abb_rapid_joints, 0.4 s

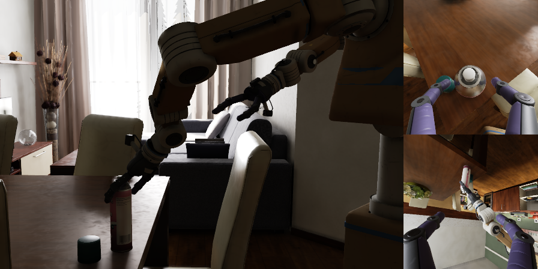R joints 95 9 -120 95 0 -8 3, 425 131 1117, 23 84 -49, -97 22 -8, 100, tips 0 -58 146, 0 58 147. L joints 66 49 -100 82 -23 -37 -152, 544 404 918, 64 14 -76, 21 -98 0, 79, tips 0 48 146, 0 -47 147. Torso joints 638. Camera -361 1024 1224, 70 -70 -14, -71 -71 1
T_ROB_R: MoveAbsJ [95.2,8.7,-119.7,94.6,-0.5,-8.2,2.5], vmax, fine, tool0;
T_ROB_R: g_MoveTo 99.5;
T_ROB_R: Set_thumb [0.0,-58.5,145.9];
T_ROB_R: Set_index [0.0,57.7,146.6];
T_ROB_L: MoveAbsJ [65.8,49.3,-100.5,82.2,-22.7,-36.6,-152.4], vmax, fine, tool0;
T_ROB_L: g_MoveTo 78.5;
T_ROB_L: Set_thumb [0.0,48.1,146.4];
T_ROB_L: Set_index [0.0,-47.1,147.3];
Set_torso [638.4];

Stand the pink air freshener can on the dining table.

T_ROB_R: MoveAbsJ [95.2,8.7,-119.7,94.7,-0.5,-8.2,2.5], vmax, fine, tool0;
T_ROB_R: g_MoveTo 100.0;
T_ROB_R: Set_thumb [0.0,-58.6,145.7];
T_ROB_R: Set_index [0.0,58.0,146.6];
T_ROB_L: MoveAbsJ [72.2,56.0,-95.9,96.5,-37.2,-41.3,-144.8], vmax, fine, tool0;
T_ROB_L: g_MoveTo 100.2;
T_ROB_L: Set_thumb [0.0,58.8,145.6];
T_ROB_L: Set_index [0.0,-57.8,147.2];
